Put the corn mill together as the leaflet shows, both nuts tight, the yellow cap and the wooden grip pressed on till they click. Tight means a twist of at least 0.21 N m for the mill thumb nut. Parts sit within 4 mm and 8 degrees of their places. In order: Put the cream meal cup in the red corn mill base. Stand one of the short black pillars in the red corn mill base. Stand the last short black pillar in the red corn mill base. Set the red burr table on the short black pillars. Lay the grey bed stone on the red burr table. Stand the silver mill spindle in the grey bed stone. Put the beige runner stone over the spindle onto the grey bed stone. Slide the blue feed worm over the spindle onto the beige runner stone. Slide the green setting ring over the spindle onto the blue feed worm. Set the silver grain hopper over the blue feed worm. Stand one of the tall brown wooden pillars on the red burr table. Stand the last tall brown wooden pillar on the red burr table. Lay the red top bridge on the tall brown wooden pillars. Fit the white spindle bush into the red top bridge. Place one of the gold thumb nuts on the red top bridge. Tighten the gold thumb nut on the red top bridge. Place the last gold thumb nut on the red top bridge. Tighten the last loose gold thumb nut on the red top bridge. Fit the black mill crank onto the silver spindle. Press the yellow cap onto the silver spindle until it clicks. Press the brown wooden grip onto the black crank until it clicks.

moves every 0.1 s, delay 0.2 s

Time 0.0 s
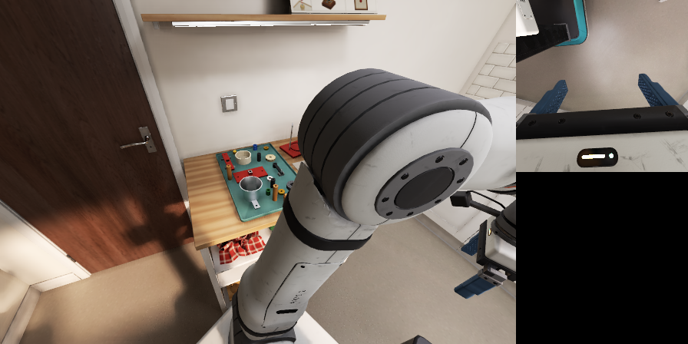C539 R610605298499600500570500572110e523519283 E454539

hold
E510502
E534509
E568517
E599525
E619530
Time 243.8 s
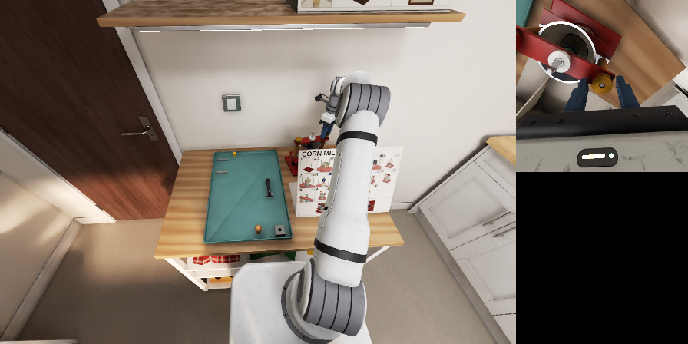C550 R581647433500600499561501579042e558559348 E498550

R500499500500447500500
R500500500500454500500
R500500500500463500500
R500500499501479500500
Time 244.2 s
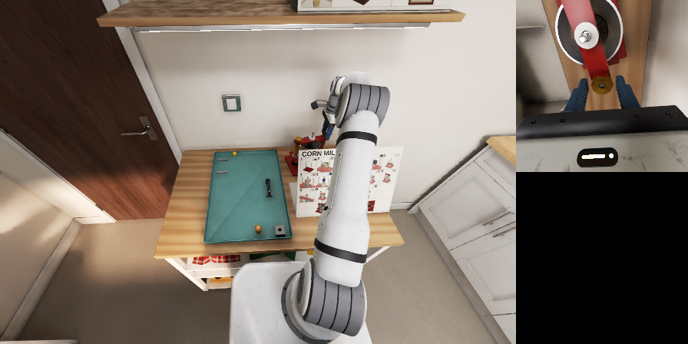C550 R581647433500600499486501599042e558559348 E498550

R500499499501492500500
R500499500500499500500
R500500500500500500460
R500501500500501500460
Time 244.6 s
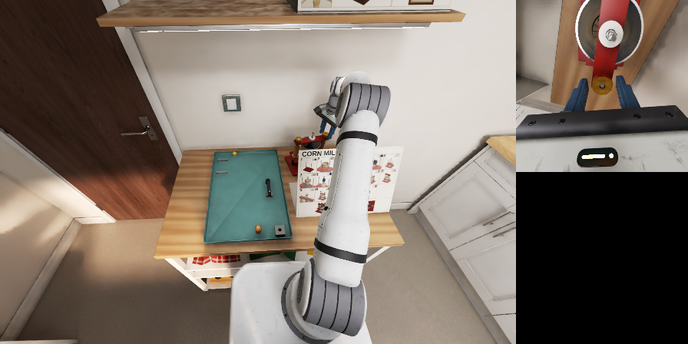C550 R581647433500600500453500588042e558558348 E498550

R500499500500501500460
R500499500500500500463
hold
hold
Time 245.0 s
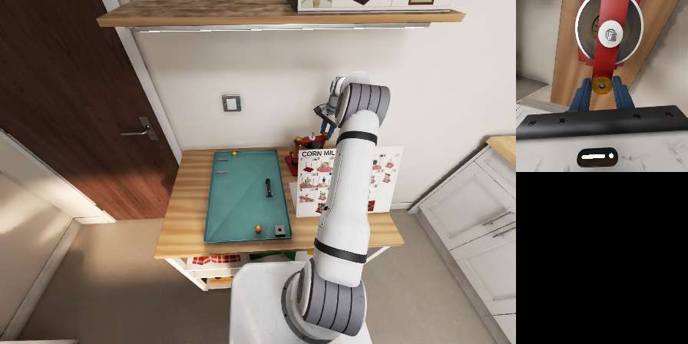C550 R581647433500600500453500589031e558559348 E498550

R500500500500502500500
R500500500500514500500
R500500500500528500500
R500500500500541500500
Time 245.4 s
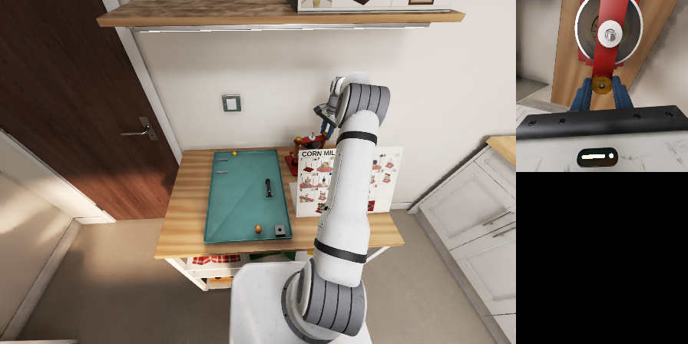C550 R581647433500600499456500590030e558559348 E498550

R500500500500549500500
R500500500500553500500
R500500500500554500500
R500500500500554500500
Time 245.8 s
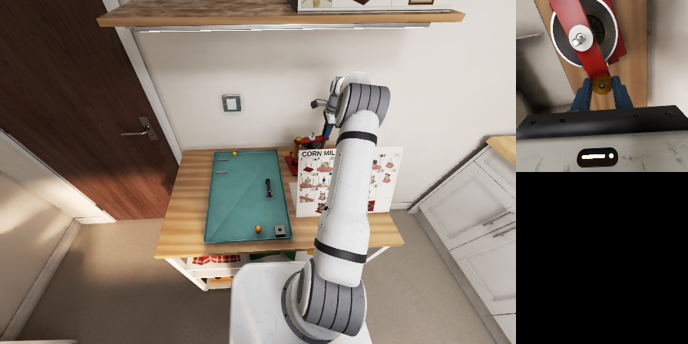C550 R581647433500600500516500599030e558559348 E498550

R500500500500553500500
R500500500500553500500
R500500500500554500500
R500500500500554500500
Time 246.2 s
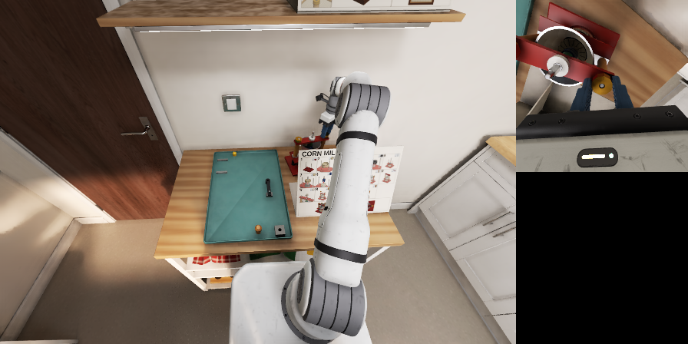C550 R581647433500600500581500558030e558559348 E498550

R500500500500554500500
R500500500500554500500
R500500500500554500500
R500500500500554500500
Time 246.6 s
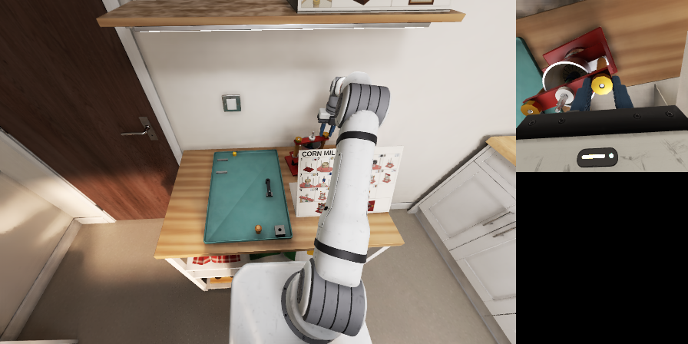C550 R581647433500600499599500483030e558559348 E498550

R500500500500554500500
R500500500500553500500
R500500500500553500500
R500500500500554500500
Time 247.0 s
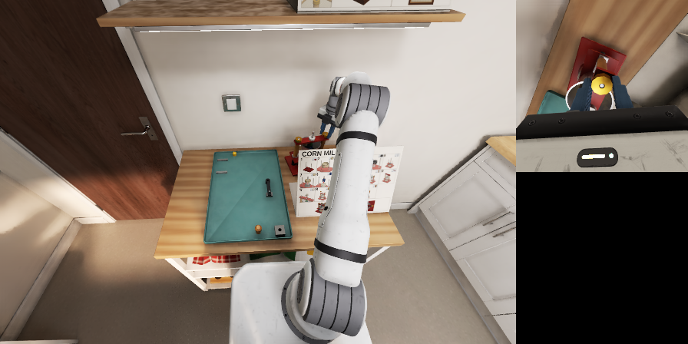C550 R581647433500600499558499418030e558559348 E498550

R500500500500554500500
R500500500500554500500
R500500500500554500500
R500500500500554500500
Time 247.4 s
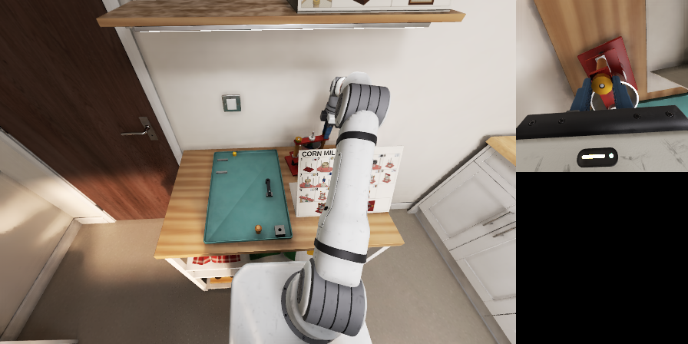C550 R581647433500600499483499401030e558559348 E498550

R500500500500554500500
R500500500500554500500
R500500500500552500500
R500500500500545500500
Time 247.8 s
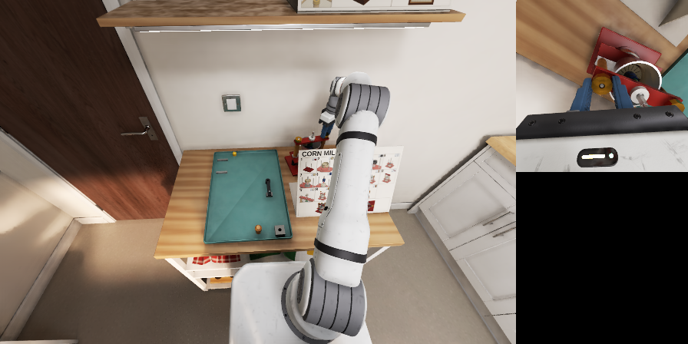C550 R581647433500600499418499442030e558559348 E498550

R500500500500536500500
R500500500500521500500
R500500500500508500500
hold
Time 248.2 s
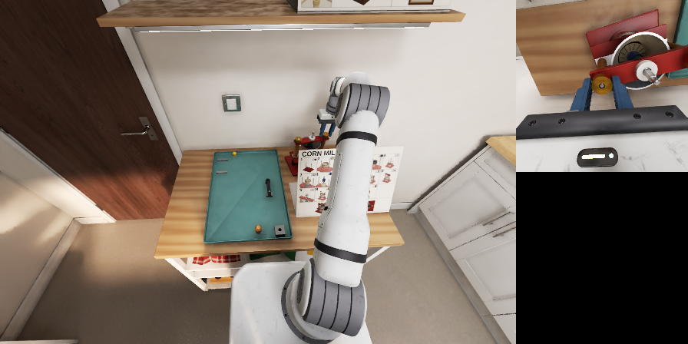C550 R581647433500600499400500499030e558559348 E498550

hold
R500500500500500500515
R500500500500500500512
hold
hold
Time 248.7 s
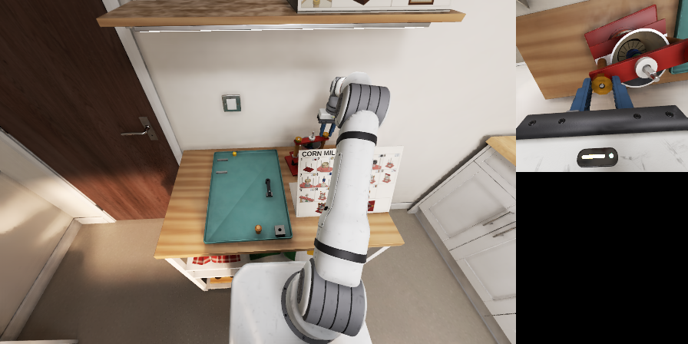C550 R581647433500600499400500502034e558559348 E498550

R500499499500498500500
R500499499500486500500
R500499500500472500500
R500500500500459500500
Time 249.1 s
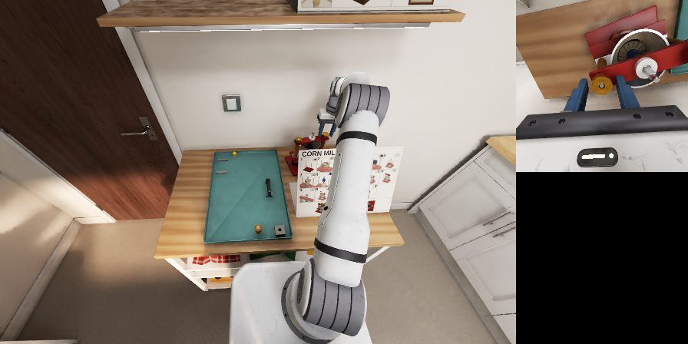C550 R581647433500600499400500499042e558559348 E498550

R500500500500451500500
R500500500500447500500
R500500500500446500500
R500500500500446500500
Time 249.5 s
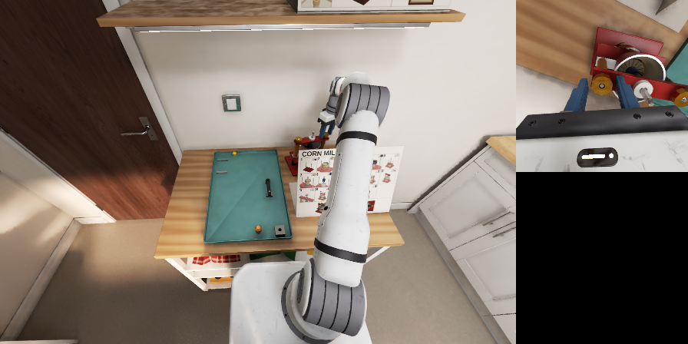C550 R581647433500600499419500441042e558559348 E498550

R500500499500447500500
R500499499500447500500
R500499500500446500500
R500500500500446500500
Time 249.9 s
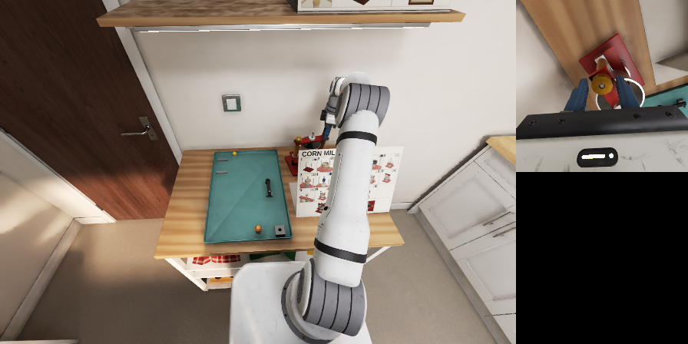C550 R581647433500600500485500401042e558559348 E498550

R500500500500446500500
R500500500500446500500
R501500499500447500500
R500500499499447500500
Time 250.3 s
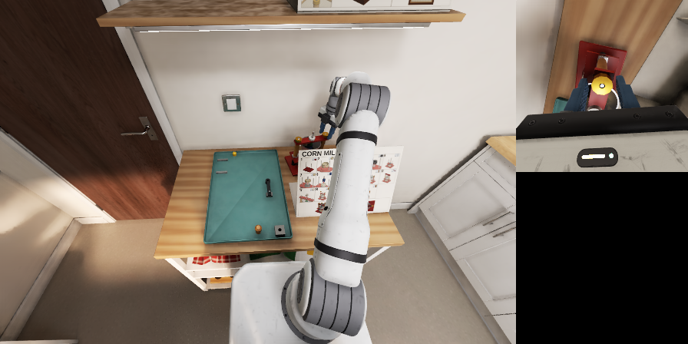C550 R581647433500600500560500420042e558558348 E498550

R500499500499446500500
R500500500500446500500
R500500500500446500500
R500499500500447500500
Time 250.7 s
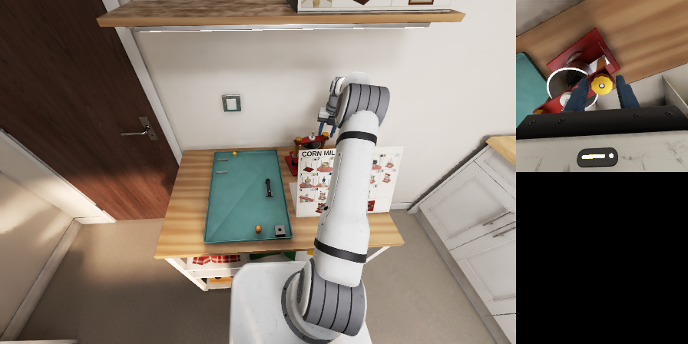C550 R581647433500600499599500486042e558559348 E498550

R500499500500447500500
R500500500500446500500
R500500499500446500500
R500500499500446500500
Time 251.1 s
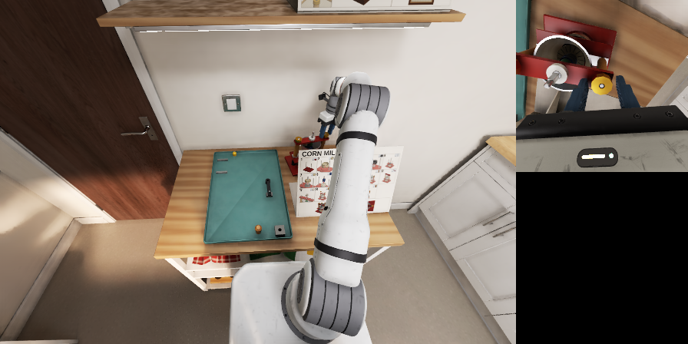C550 R581647433500600499580501559042e558559348 E498550

R500499500500446500500
R500499500500447500500
R500500500500448500500
R500500500500454500500
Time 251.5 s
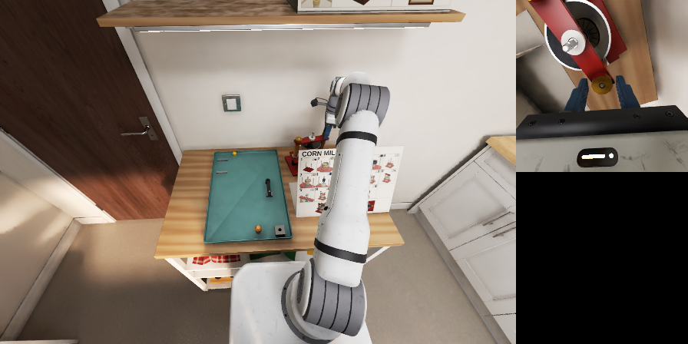C550 R581647433500600499514501599042e558559348 E498550

R500500500500464500500
R500500500500479500500
hold
hold
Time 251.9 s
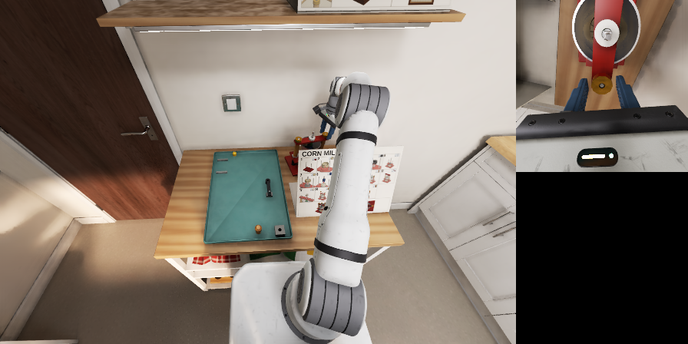C550 R581647433500600499456501590042e558559349 E498550

R500499499500500500460
R500499499500500500460
R500499500500500500460
R500500500500500500465
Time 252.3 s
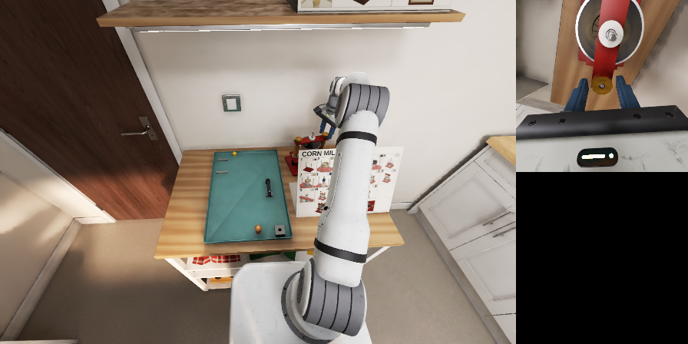C550 R581647433500600499453501588040e558559348 E498550

hold
hold
R500500500500503500500
R500500500500514500500
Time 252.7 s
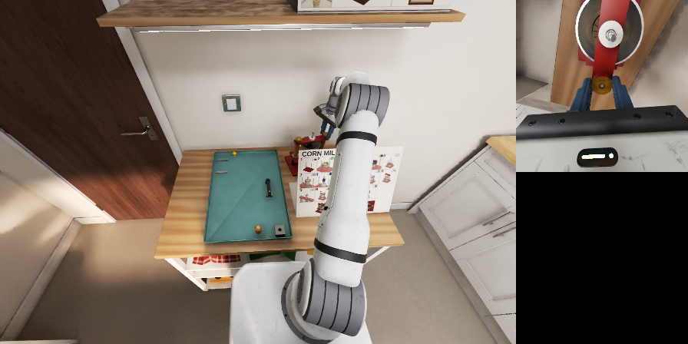C550 R581647433500600499453501588030e558559348 E498550

R500500500500528500500
R500500500500541500500
R500500500500549500500
R500500500500553500500
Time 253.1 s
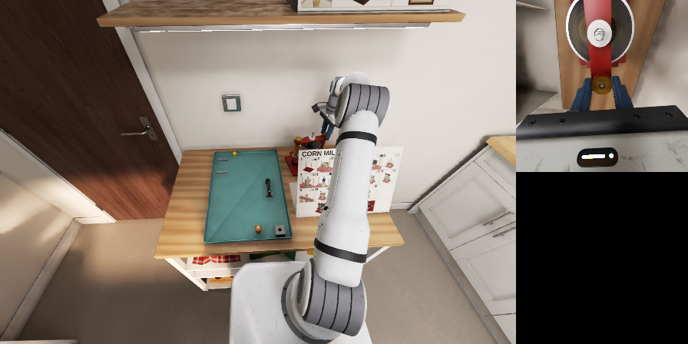C550 R581647433500600499479501598030e558559349 E498550

R500500500500554500500
R500500500500554500500
R500500500500553500500
R500500500500553500500
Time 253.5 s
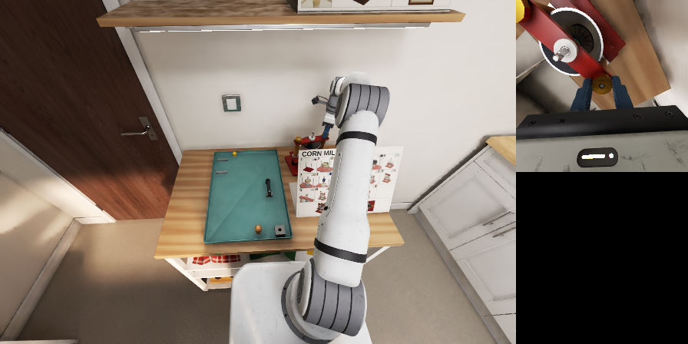C550 R581647433500600499553501585030e558559349 E498550

R500500500500554500500
R500500500500554500500
R500500500500554500500
R500500500500554500500
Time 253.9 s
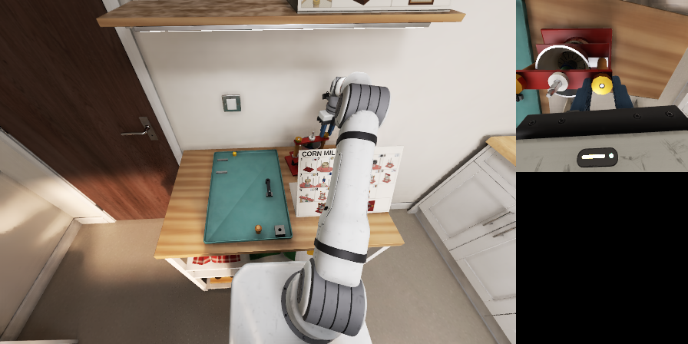C550 R581647433500600499597501522030e558559349 E498550

R500500500500554500500
R500500500500554500500
R500500500500554500500
R500500500500553500500
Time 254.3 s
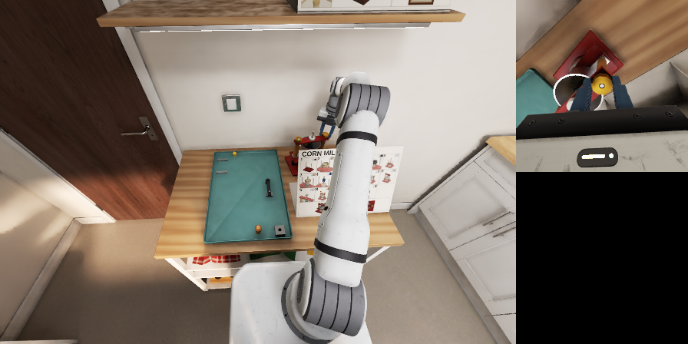C550 R581647433500600500585500447030e558559348 E498550

R500500500500553500500
R500500500500554500500
R500500500500554500500
R500500500500554500500
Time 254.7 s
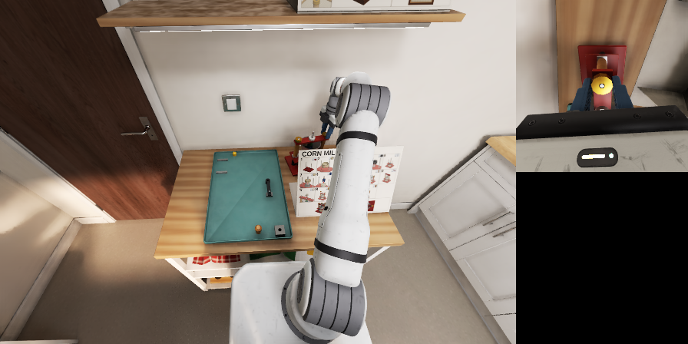C550 R581647433500600500523500403030e558559348 E498550

R500500500500554500500
R500500500500554500500
R500500500500554500500
R500500500500553500500
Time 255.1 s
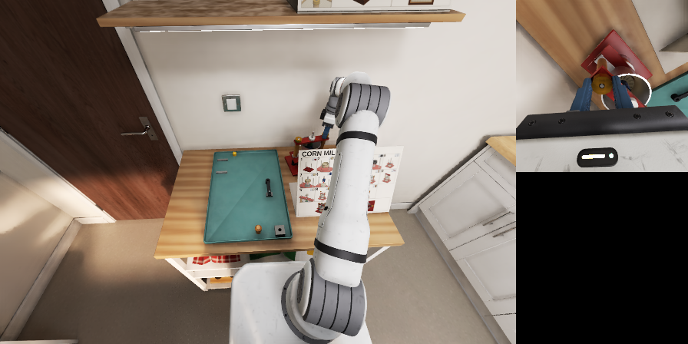C550 R581647433500600500447500415030e558559348 E498550

R500500500500552500500
R500500500500546500500
R500500500500537500500
R500500500500521500500
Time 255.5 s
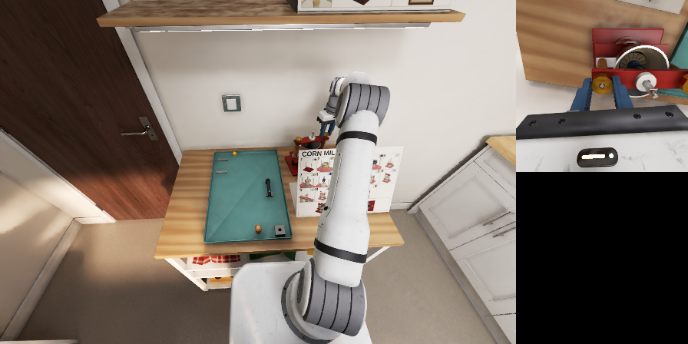C550 R581647433500600500403500476030e558559348 E498550

hold
hold
hold
R500500500500500500514
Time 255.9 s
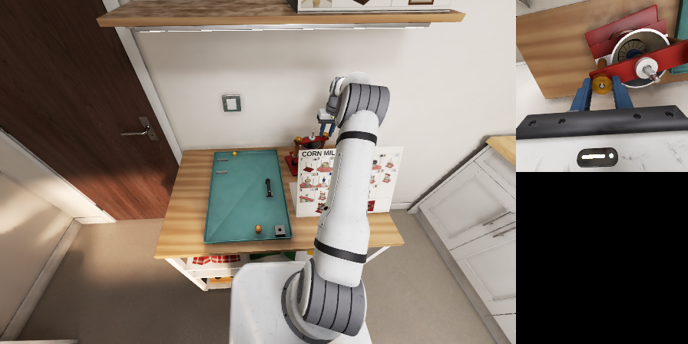C550 R581648433500600500400500502030e558559348 E498550

R500500500500500500512
hold
hold
R500500499500493500500
R500500500500479500500
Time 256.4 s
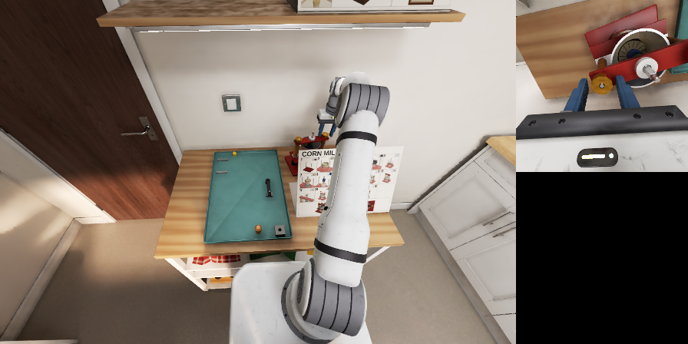C550 R581648433500600499400500502042e558559348 E498550

R500499500500465500500
R500499500500455500500
R500499499500449500500
R500500499500446500500
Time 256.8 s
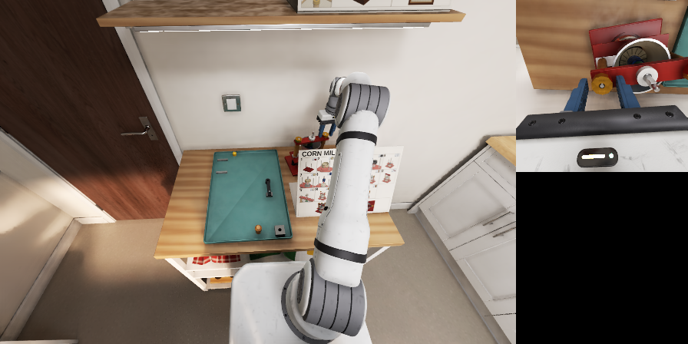C550 R581648433500600500403500474042e558559348 E498550

R500500500500446500500
R500500500500447500500
R500500500499447500500
R500500500499446500500
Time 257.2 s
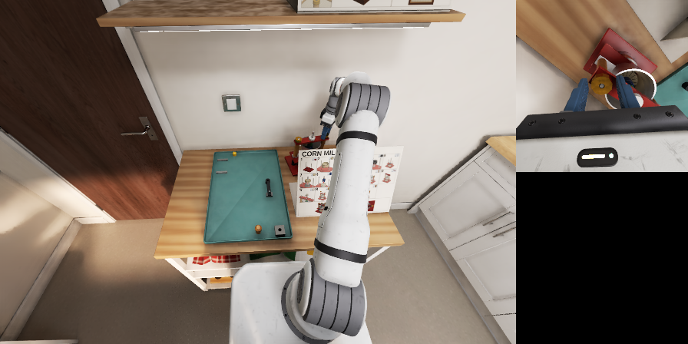C550 R581648433500600500449500414042e558558348 E498550

R500500500500446500500
R500499500500446500500
R500499499500446500500
R500500500500446500500
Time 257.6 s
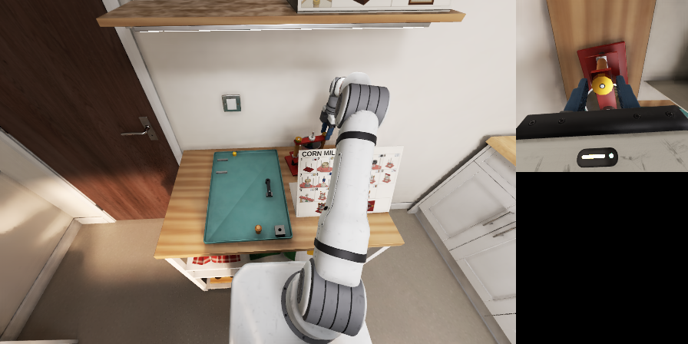C550 R580648433500600499524499403042e558559348 E498550

R501500500500447500500
R501500500500447500500
R500500499500446500500
R500500500500446500500
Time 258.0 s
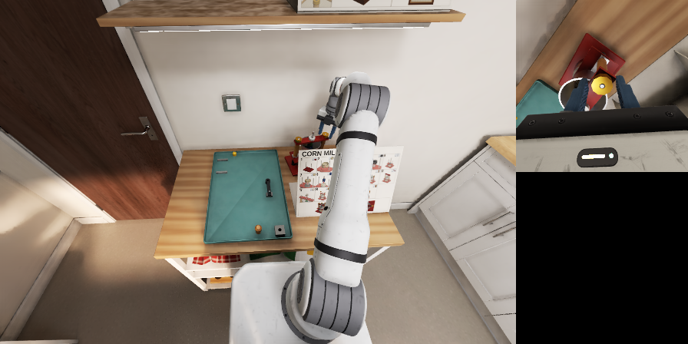C550 R581648433500600500586500449042e558559348 E498550

R500499500500446500500
R500500500500447500500
R500500499500447500500
R500500499500446500500
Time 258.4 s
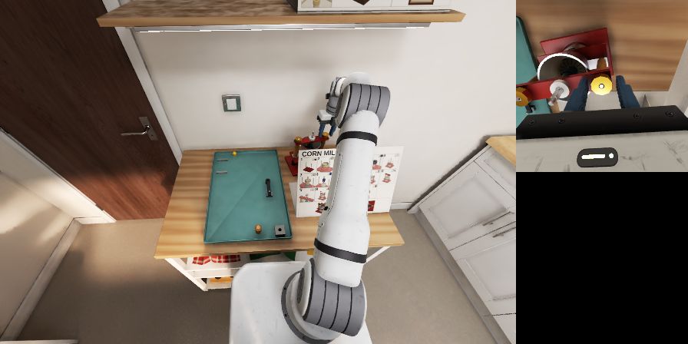C550 R581648433500600500597500525042e558559348 E498550

R500499500500446500500
R500499500500446499500
R500500500500446499500
R500500500500447500500
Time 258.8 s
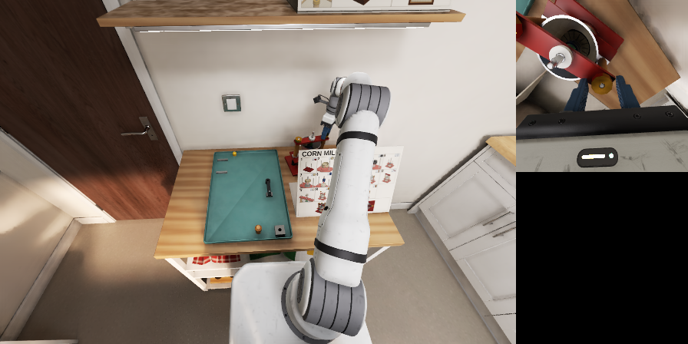C550 R581648433499600500551501586042e558559348 E498550

R500500500500451500500
R500499500500458500500
R499499500500471500500
R500499500500487500500
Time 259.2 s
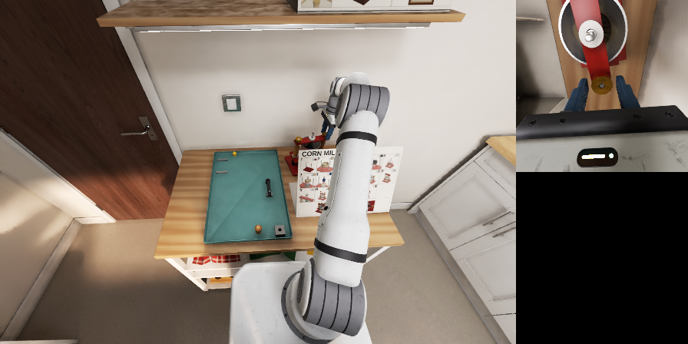C550 R581648433500600499478501598042e558559348 E498550

hold
R500500499500500500500
R500500499500500500460
R500500500500500500460
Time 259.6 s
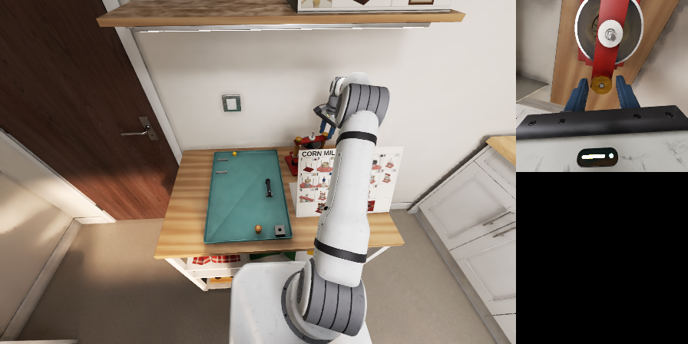C550 R581648433500600499453501588042e558559348 E498550

R500500500500500500460
hold
hold
hold
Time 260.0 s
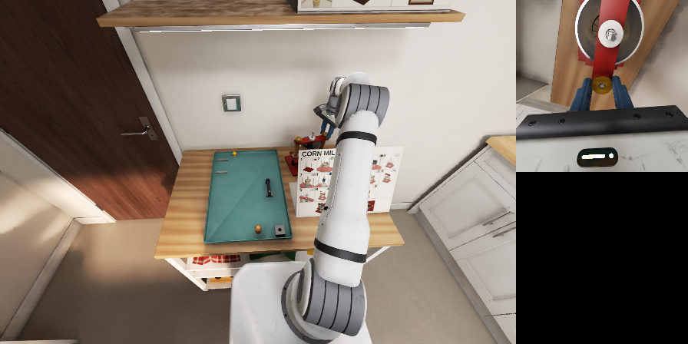C550 R581648433500600499453501588030e558559349 E498550

R500500500500508500500
R500500500500521500500
R500500500500535500500
R500500500500545500500
R500500500500551500500
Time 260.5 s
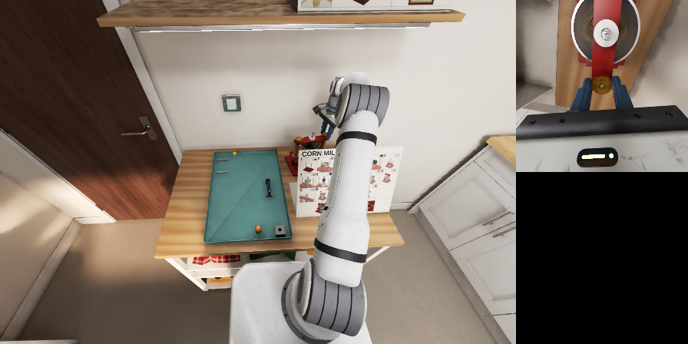C550 R581648433500600499466501594030e558559349 E498550

R500500500500553500500
R500500500500554500500
R500500500500554500500
R500500500500554500500
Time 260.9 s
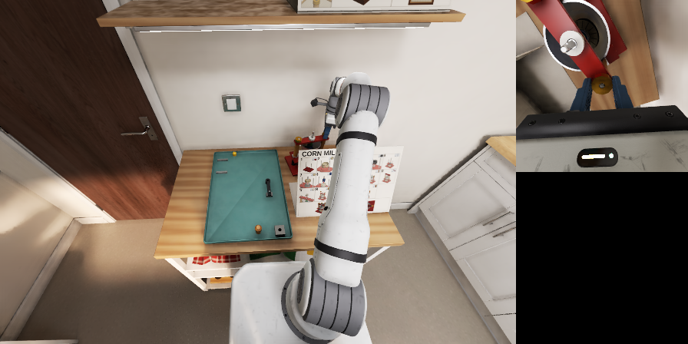C550 R581648433500600499535501594030e558559349 E498550

R500500500500554500500
R500500500500554500500
R500500500500554500500
R500500500500554500500
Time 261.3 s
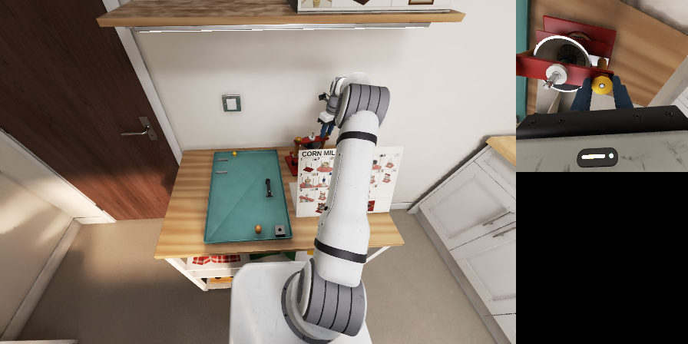C550 R581648433500600499591501541030e558559349 E498550

R500500500500553500500
R500500500500553500500
R500500500500554500500
R501500500500554500500
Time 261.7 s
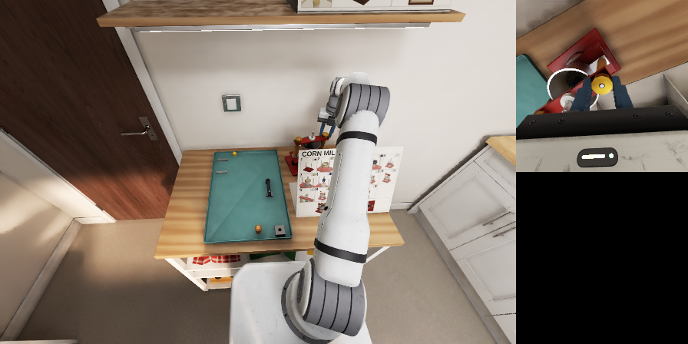C550 R581648433500600499594500465030e558559348 E498550

R501500500500554500500
R501500500500554500500
R501500500500554500500
R501500500500554500500
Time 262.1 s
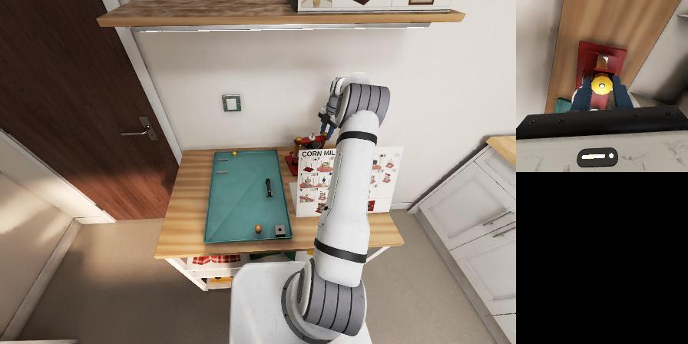C550 R581648433500600500541500409030e558559348 E498550

R501500500500554500500
R501500500500553500500
R501500500500553500500
R501500500500554500500
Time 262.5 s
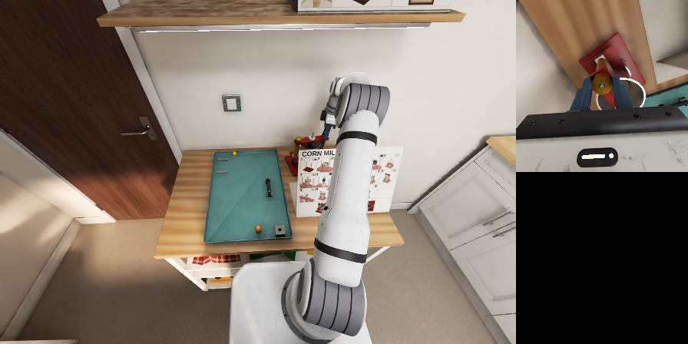C550 R581648433500600500464500407030e558559348 E498550

R501500500500554500500
R501500499500550500500
R500500499500542500500
R500500499500529500500
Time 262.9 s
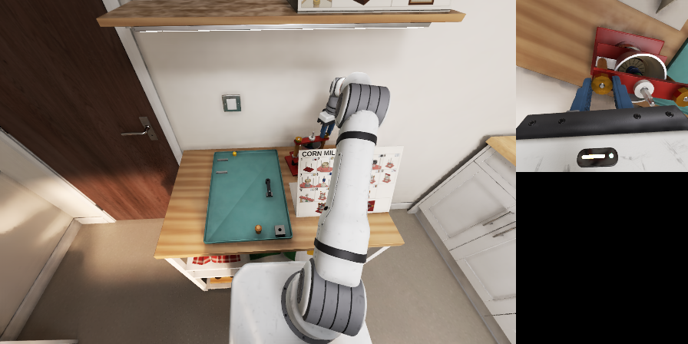C550 R581648433500600500409500459030e558559348 E498550

R500500499500513500500
hold
hold
R500500499500500500515
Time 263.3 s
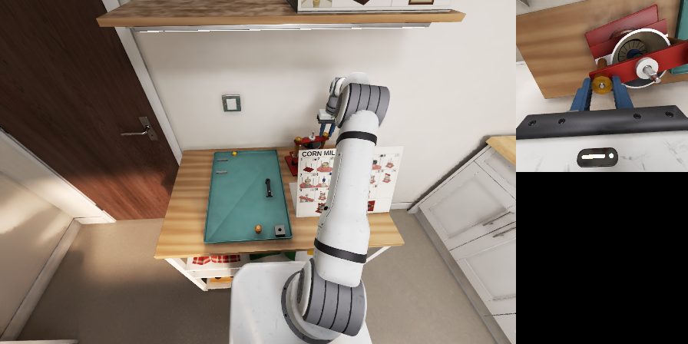C550 R581648433500600500400500501030e558559348 E498550

R500500499500500500512
hold
R500499500
R500499500500498500500
R500499500500486500500
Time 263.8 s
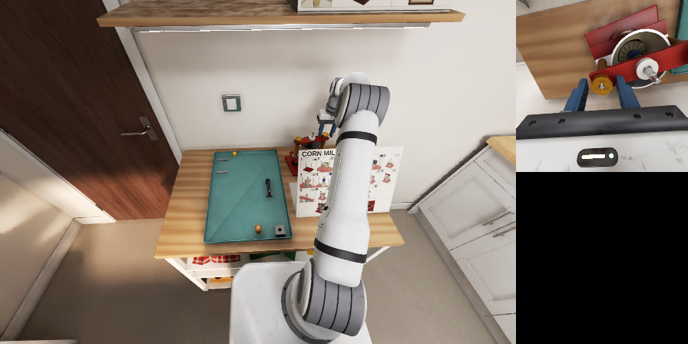C550 R581648433500600500400500502045e558559348 E498550

R500500500500472500500
R500500500500459500500
R500500500500450500500
R500500500500445500500
